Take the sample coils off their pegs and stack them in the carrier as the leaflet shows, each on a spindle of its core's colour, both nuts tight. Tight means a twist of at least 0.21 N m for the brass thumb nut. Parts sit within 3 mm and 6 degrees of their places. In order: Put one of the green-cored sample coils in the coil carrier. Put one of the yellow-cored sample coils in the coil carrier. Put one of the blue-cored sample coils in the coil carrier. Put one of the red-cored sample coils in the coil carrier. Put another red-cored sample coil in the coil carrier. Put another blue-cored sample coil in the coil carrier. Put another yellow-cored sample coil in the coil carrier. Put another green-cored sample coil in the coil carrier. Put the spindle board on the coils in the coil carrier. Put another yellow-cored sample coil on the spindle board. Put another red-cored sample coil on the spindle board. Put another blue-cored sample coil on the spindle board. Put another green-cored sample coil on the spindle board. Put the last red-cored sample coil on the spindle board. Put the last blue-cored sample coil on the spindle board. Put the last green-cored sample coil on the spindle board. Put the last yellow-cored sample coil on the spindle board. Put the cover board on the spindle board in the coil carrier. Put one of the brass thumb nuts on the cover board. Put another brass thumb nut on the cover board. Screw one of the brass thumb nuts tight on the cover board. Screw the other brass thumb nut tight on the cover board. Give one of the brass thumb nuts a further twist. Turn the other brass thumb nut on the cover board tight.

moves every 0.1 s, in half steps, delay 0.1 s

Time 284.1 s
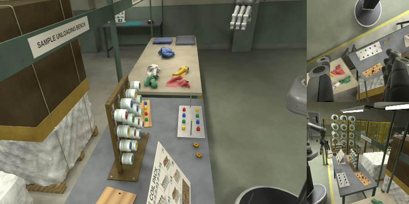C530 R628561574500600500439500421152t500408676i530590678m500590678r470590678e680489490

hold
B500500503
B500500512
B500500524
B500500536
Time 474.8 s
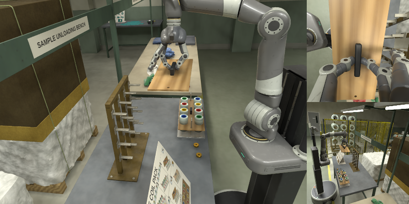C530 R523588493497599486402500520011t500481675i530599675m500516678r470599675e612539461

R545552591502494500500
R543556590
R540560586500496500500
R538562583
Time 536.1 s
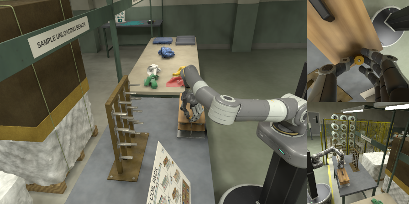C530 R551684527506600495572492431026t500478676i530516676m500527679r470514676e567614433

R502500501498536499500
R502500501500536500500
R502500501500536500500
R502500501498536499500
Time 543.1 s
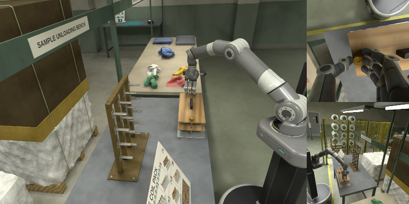C530 R564683612499600497466497406026t500476675i530520676m500525678r470520676e607584529

R501500503494504504500t500518493i500494499m500482495r500494499
R502500501495510502500m500481494r500497500
R503500499497544501500m500480494
R503500497499584502500t500516494r500499500
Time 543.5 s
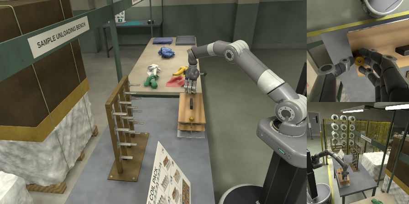C530 R564683612496600493458492410025t500479674i530512675m500527679r470513674e608587532

R502498494500600500500t500515495m500478494
R502500494500602500500e476486470
R501500494500602500500t500514495m500479493
R501500494500602500500t500512496i500501501m500479494r500501501
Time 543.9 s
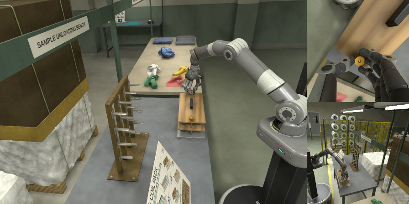C530 R565683612492600497407491464025t500480674i530512674m500528679r470512674e605584527

R500500496500600500500t500511496m500480494
R498500495501602498500i500501501r500502501
R498500495501602498500t500510497i500501500m500481494
R497502497500600500500t500509497i500501500
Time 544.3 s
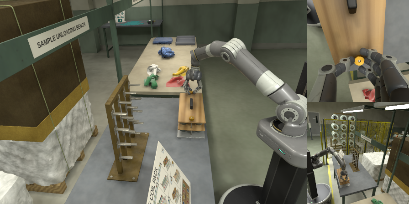C530 R565683611492600503405491531025t500479675i530513675m500527679r470513675e599582520

R497502497500602500500i500502500e457520468
R497500497500602500500t500509497r500501500
R496502498500602500500m500482494
R496500498500602500500
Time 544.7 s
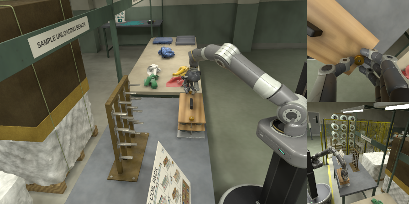C530 R564683610496600508463491593025t500479675i530515676m500527679r470515675e590586513

R496500500500604500500t500510497i500499500m500481494
R496502500500606500500e463550490
R497502501500608500500
R497502503500608500500
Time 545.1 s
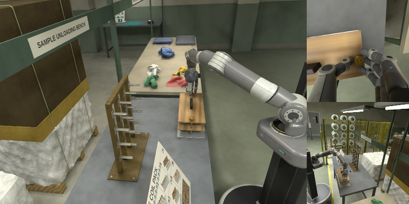C530 R563683610503600508542492591025t500478675i530514676m500527679r470515675e582594510

R497500503500606500500
R498500504500606500500
R500502504500610500500
R500502504500612500500e497550527
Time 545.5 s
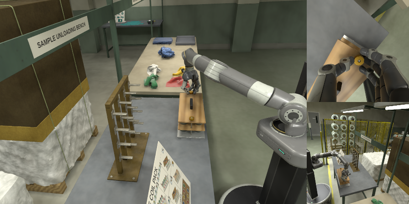C530 R563683611508600504591491540025t500478675i530514676m500527679r470515675e578605512

R502500505500612500500t500509497
R502502505499612502500
R503502503499612502500
R505500504500612500500e506534522
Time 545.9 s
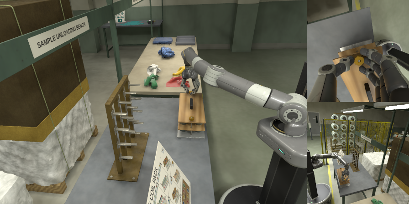C530 R563683612507600496585492447025t500478675i530514675m500527679r470515675e579614517

R506502502500610500500
R506502502499612502500
R506500501499612502500
R506502501498612499500e496536500
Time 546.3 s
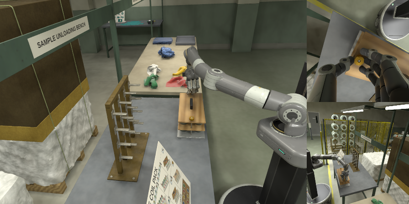C530 R563683612502600492526492404025t500478675i530514675m500527679r470515675e580620521

R504502500498612499500
R504500500500586500500
R503500499499540502500
hold
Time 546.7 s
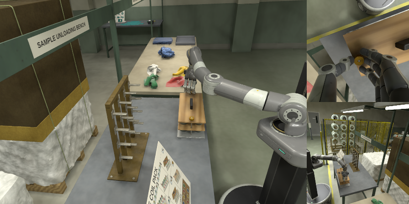C530 R564683612496600493448492415025t500478675i530514675m500527679r470515675e578627520

R500500500500500500500
hold
hold
R499500497503500497500t500504498m500491497
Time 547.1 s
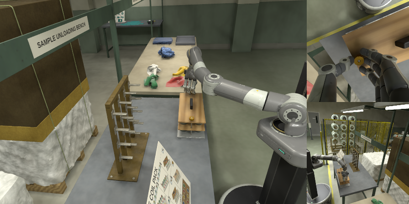C530 R564683612495600493447492416025t500478675i530514675m500527679r470515675e578627520

R498498495509500495500t500499500m500499500
R496498494509500495500t500499500i500502500m500502500r500502500
R496496494509492495500t500498500i500503500m500503500r500503500
R498494495506454496500t500498499i500505500m500505500r500505500
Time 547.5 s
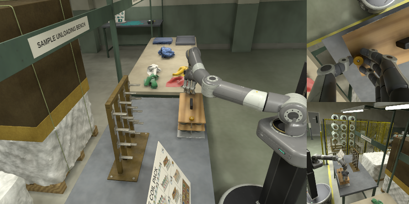C530 R564683612499600498447498415029t500475676i530515676m500528679r470516675e575629516

R498494495503416499500t500493500i500511501m500507500r500510501
R498490499500398500500t500491500i500513502m500504500r500512502e503462497
R500488500500394500500t500492500i500511502m500501499r500510502e505462498
R502492501500394500500t500496500e507460499
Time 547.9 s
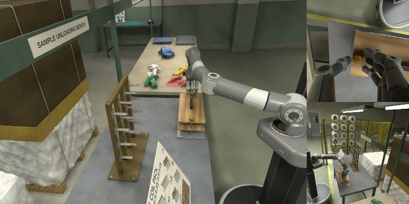C530 R564682611500600500508500400043t500468676i530526677m500533679r470526677e574623513

R501496498500392500500t500499500i500503501m500499499r500503501e507460499
R500498500500390500500t500501500
R500498500502390501500i500501500m500499500
R502498501502390501500i500501500r500501500
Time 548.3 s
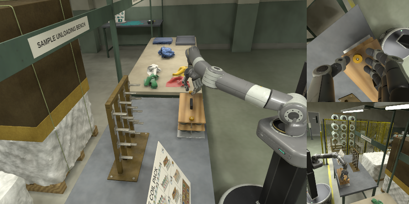C530 R564681611500600500579500439043t500465676i530531678m500532678r470531678e576614513

R500500500501390498500e513468501
R500500500501392498500
R500498500500392500500
R502498501500390500500
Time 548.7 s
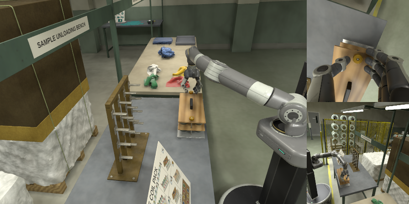C530 R564681611500600500598500519042t500466676i530531678m500532678r470531678e579606514

R500498500500392500500e517470505
R498500499500392500500
R500500500500390500500
R502498501500390500500
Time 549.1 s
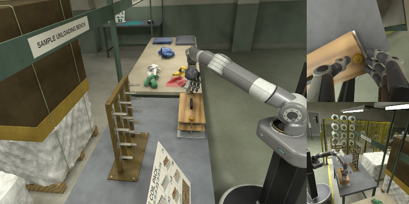C530 R564681611500600500551500586042t500466676i530531678m500531678r470531678e583599515

R502498501500392500500e522476510
R499500497500392500500
R499500497500390500500
R500498500500390500500
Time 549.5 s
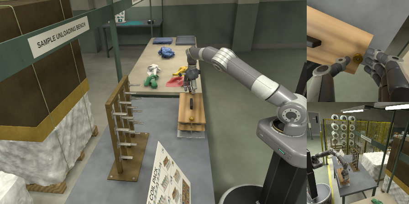C530 R564681611500600500469500595042t500466676i530531678m500531678r470531678e589592517

R502498501500392500500
R500500500500392500500e521484511
R498500499500390500500
R498500499500390500500
